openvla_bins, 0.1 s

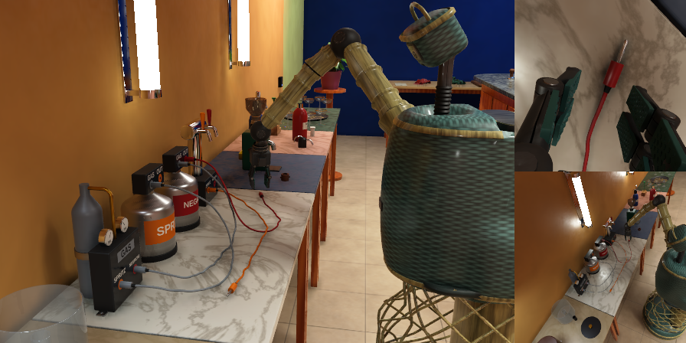R 10 48 2170, -2 93 38, 98 -7 21, 50. Base. Camera 722, 0 -96 -28

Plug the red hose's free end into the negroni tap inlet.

131 131 128 127 130 130 114 128 128 128
